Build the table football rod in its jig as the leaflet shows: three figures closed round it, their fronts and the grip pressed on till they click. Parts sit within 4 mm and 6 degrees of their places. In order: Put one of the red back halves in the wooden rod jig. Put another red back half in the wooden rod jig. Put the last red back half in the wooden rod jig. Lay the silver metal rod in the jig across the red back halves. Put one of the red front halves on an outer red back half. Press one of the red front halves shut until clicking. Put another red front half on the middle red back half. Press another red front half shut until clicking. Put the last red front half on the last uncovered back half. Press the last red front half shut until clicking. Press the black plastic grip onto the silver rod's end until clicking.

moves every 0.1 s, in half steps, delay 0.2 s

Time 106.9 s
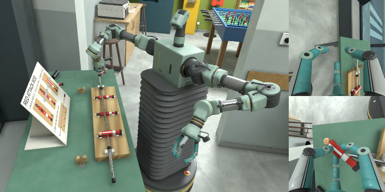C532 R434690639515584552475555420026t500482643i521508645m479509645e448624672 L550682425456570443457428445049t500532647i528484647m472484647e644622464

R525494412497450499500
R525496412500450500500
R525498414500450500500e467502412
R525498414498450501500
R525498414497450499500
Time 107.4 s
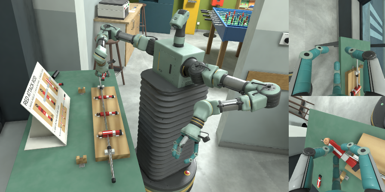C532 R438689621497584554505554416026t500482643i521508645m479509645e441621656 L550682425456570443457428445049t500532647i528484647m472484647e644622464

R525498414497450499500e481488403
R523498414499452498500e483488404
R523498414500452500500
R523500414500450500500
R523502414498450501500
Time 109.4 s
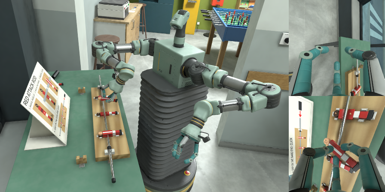C532 R455693548448585506584553491026t500482643i521508645m479509645e438632595 L550682425456570443457428445049t500532647i528484647m472484647e644622464

R516498439500464500500e511536477
R511498455498472501500e507518485
R508496476e504510492
R505496490
hold
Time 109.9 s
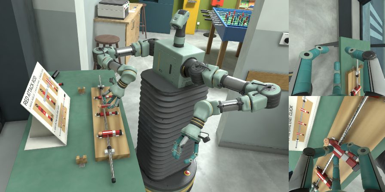C532 R458693533448585492584553515026t500482643i521508645m479509645e440639589 L550683425456570443457428445049t500532647i528484647m472484647e644622464

R501498502500498500500
hold
hold
hold
hold
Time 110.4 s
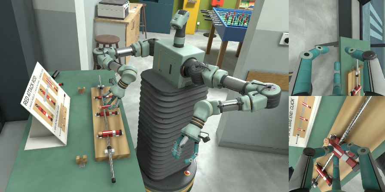C532 R458693531448585489583553518026t500482643i521508645m479509645e440640589 L550682425456570443457428445049t500532647i528484647m472484647e644622464

hold
hold
R500498506
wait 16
R496512500499500498500
R489528498
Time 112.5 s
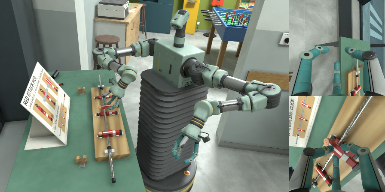C532 R458693532448585489583553518026t500482643i521508645m479509645e440640589 L550682425456570443457428445049t500532647i528484647m472484647e644622464

R486542497
R487546499
R491540499
R496530501
R501516502
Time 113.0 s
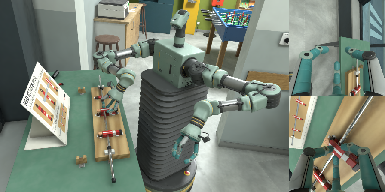C532 R456700531449585489583552518026t500482643i521508645m479509645e440646591 L550682425456570443457428445049t500532647i528484647m472484647e644622464

hold
hold
hold
hold
hold
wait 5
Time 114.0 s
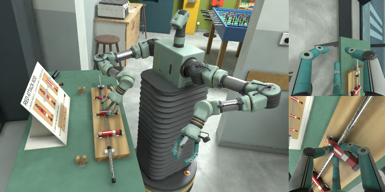C532 R456703531449585489583552518026t500482643i521508645m479509645e441651591 L550682425456570443457428445049t500532647i528484647m472484647e644622464

hold
Rt500499501
R501496502t500495502i497502499m503501499
Rt500491503i502505501m498504501
R501494502t500490503i505507502m495506502
R501492502i505506502m495506502
R501488504i504505501
R501482504t500498500i502501500
R501478504e498492501
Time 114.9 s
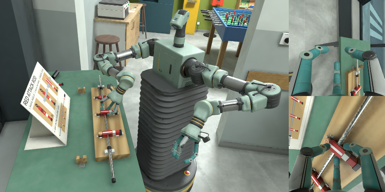C532 R456703531449585489583552518042t500471647i525514647m475514647e441650591 L550683425456570443457428445049t500532647i528484647m472484647e644622464

R501476504e496488501
R501476502
R501482502
hold
hold
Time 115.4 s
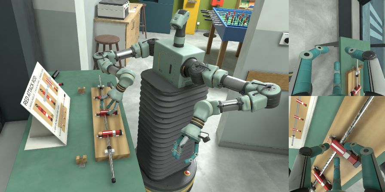C532 R456699531449585489583553518045t500470647i526515647m474515647e440647591 L550682425456569443457428445049t500532647i528484647m472484647e644622464

hold
R497498503t500504500i496498500m505497500
R494500502498498501500t500505500
R492500501t500505500i496498500m505497499
R492502501499498503500t500505500i496498500m506497499
R490500502t500505500i496498500m505497500
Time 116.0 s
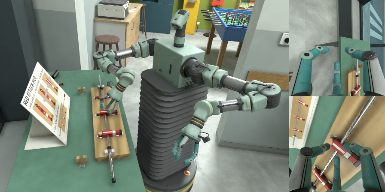C532 R455698531449585488583553518039t500473647i524514647m477514647e440646591 L550682425456570443457428445049t500532647i528484647m472484647e644622464

R490500502500498504500t500505500i496498500
R492500501t500505500i496498500m504497500
R494502500t500505500i496498500m505497500
R496508501t500505500i496497500m505497500
R498514501t500505500i496497500m505497500
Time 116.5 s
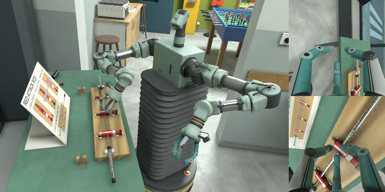C532 R453699530447584487582554519025t500480647i519511647m483510647e440648592 L550682425456570443457428445049t500532647i528484647m472484647e644622464

R499520503t500505500i496497500m505497500
R501524502t500505500i495498500m505497500
R501528504t500505500i496499501m505498500
R500530504t500505500i496501501m504500501
R500528504502500499500t500505500i496503502m504502502
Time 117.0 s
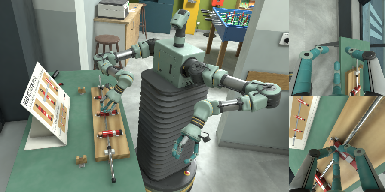C532 R453701530447584487581555519009t500488647i513504646m490503646e441651593 L551682425456569443457428445049t500532647i528484647m472484647e644622464

R497522503t500507499i496504502m504503502
R495508504
R493494505i495505502e500500500
R493482505t500506497i495504501m502504501
R496474506t500507497i496503499m503502499
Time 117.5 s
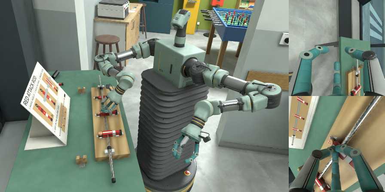C532 R454702530446583487581556519002t500489649i509498645m494498645e441652593 L551682425456569443457428445049t500532647i528484647m472484647e644622463

R500474504t500508496i495500497m506500497
R504476505i495499497
Rt500506497
R503490503
hold
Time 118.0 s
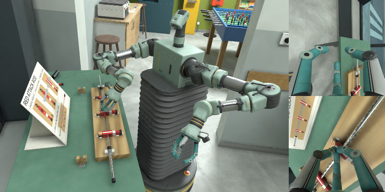C532 R452699530447584488582555519000t500493648i507503646m494503647e440649593 L550683425456570443457428445049t500532647i528484647m472484647e644622464

Rm505498497
Rt500505497
hold
hold
R501486502t500502498i498500498m502500498
R501474502t500490500i507505500m492506500
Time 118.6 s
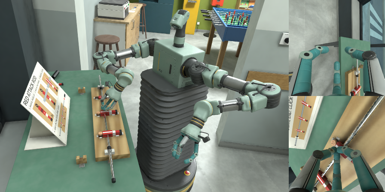C532 R453698530447584488582555520000t500493647i507503646m494504646e440648592 L550682425456570443457428445049t500532647i528484647m472484647e644622464

R501464502t500478500i517511501m481512501
R501464504t500475500i520512501m478514501
R501474504m483510500
R501484504m491505500
hold
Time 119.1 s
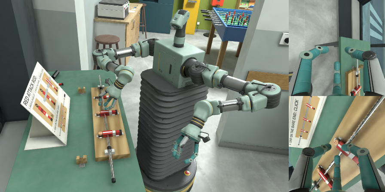C532 R453693530447584487581555520039t500471647i522513647m477514647e440643592 L550682425456570443457428445049t500532647i528484647m472484647e644622464

hold
Rm499500500
Rt500501500m500499500
B499498501
B496492505
B493483510
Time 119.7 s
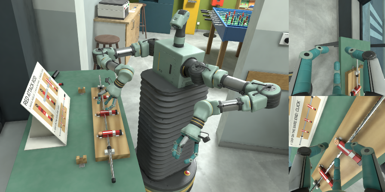C532 R453692530447584488581555520050t500467647i528516647m471517647e439641592 L550683425456570443457428445049t500532647i528484647m472484647e644622464

B489473515
B485464519
B482456523
B479449527
B477444531
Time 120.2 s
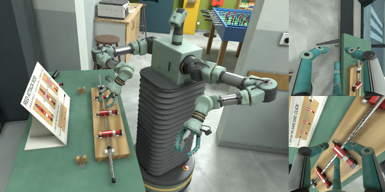C532 R453692539448584485580555524049t500467647i528516647m472517647e437641599 L556683438459570441460428443049t500532647i528484647m472484647e647622478

B476440533
B475437535
B474435536
B474434536
B474435535
